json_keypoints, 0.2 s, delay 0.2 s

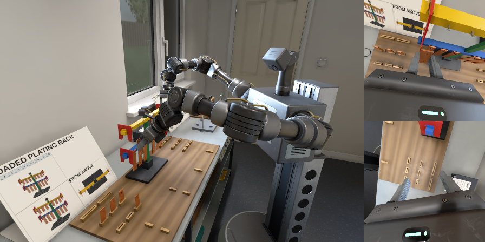R 561 -338 250, 3 38 -92, 100 -8 1, 76. L 716 109 244, 56 -32 -76, -50 -86 0, 24. Base. Camera 671 915 654, -14 -92 -36, -99 15 1
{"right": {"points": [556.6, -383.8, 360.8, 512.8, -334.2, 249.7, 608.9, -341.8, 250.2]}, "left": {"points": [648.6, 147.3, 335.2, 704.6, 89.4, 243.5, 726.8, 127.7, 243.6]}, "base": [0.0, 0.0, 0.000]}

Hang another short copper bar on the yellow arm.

{"right": {"points": [556.4, -383.8, 361.0, 512.6, -334.1, 249.9, 608.7, -341.7, 250.5]}, "left": {"points": [635.9, 83.3, 389.0, 691.5, 39.3, 291.6, 701.7, 56.9, 291.7]}, "base": [0.1, 0.0, 0.000]}
